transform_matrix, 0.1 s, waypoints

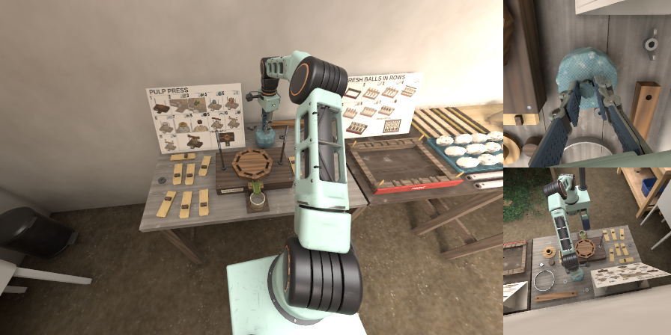R 678 -80 101, 0 1 -100, 98 19 0, 22. Base. Camera -4 121 668, 62 -12 -78, -19 -98 0
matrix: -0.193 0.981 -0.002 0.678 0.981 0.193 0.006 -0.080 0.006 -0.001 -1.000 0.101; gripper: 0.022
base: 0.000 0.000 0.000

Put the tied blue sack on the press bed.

matrix: -0.198 0.980 0.003 0.662 0.980 0.198 0.000 -0.068 0.000 0.003 -1.000 0.164; gripper: 0.014
